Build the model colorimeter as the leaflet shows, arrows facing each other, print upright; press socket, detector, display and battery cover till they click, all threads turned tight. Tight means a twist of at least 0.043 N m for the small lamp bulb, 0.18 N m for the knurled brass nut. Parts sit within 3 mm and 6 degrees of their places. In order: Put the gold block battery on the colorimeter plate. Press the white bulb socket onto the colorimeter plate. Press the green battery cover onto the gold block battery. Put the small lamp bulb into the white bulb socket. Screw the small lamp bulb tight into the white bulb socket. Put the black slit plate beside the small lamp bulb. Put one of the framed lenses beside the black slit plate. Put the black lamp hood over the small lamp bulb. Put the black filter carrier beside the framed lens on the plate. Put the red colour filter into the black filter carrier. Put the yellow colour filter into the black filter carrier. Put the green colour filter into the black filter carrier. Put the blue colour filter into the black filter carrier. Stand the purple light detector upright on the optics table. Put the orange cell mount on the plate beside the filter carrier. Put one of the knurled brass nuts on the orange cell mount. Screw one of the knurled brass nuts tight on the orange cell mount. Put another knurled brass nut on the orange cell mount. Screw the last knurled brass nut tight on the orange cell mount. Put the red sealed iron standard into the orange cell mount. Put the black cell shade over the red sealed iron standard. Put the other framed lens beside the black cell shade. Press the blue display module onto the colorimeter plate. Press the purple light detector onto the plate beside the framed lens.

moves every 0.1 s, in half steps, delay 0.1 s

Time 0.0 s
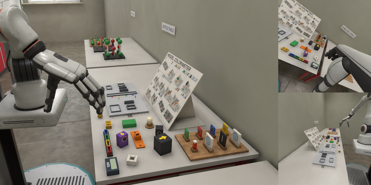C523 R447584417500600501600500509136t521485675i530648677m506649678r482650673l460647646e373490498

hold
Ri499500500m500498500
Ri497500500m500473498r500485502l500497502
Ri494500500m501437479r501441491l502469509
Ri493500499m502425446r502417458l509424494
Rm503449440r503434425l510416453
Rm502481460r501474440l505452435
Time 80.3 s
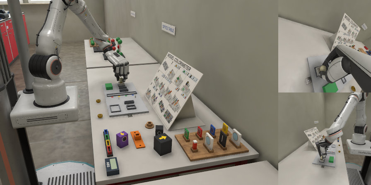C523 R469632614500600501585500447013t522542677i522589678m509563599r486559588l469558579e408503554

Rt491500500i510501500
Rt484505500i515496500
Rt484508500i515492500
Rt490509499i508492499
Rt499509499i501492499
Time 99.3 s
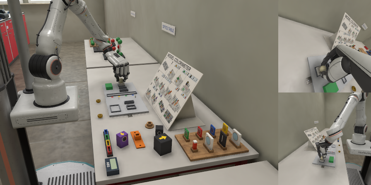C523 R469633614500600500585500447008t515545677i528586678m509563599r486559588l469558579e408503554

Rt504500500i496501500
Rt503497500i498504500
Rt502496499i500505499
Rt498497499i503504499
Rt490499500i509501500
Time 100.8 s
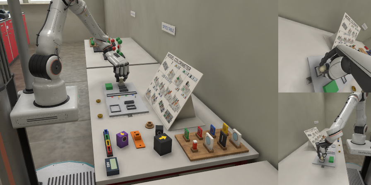C523 R469633614500600501585500447000t506550677i537580678m509563599r486559588l469558579e408503554

Rt511505498i493497498
Rt512505498i493496498
Rt513506498i494495498
Rt512507498i495494498
Rt510508498i496493498
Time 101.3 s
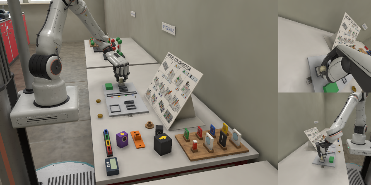C523 R469634614500600501585500447008t516545677i526586677m509563599r486559588l469558579e408503554

Rt507506498i498495498
Rt504500499i498501499
Rt501495500i499505500
Ri499505500
hold
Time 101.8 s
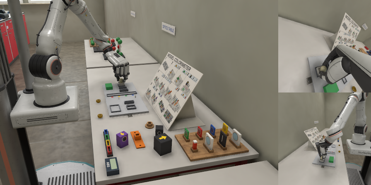C523 R469633614500600501585500447014t522541676i522590677m509563599r486559588l469558579e408503554

hold
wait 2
Rm500500502r500499502l500499502
Rt499500500i499501501m499499505r500498505
Rm499499505l500500502
R500500498t499502500i500498500l501499504
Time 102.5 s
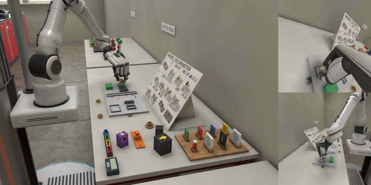C523 R469633614500600501585500447017t522539677i521594678m509562604r486557593l469557581e408503554

R500504498t500506499i501495499l501499503
R498508498t500501500i500498500l501499502
R498508498t500504499i500495499
R500510498t501510497i501490497m500500497r500501497l501500497
R500512498t501511497i501488497m500500495r500500496
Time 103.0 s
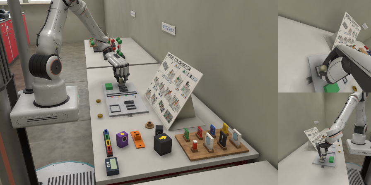C523 R469635614501600501585500447012t521543676i522591678m509561605r486557593l470556584e408504555

R498516498t501512497r500500496l501500496
R498520498i502487497m500500495r500500496l500501496
R498524498t501514497i502486496m500500496r500500496
R498528498m500500496r500501496l500501497
R502500500500500500500t502516496i503484496m500500496r500501496l500501497
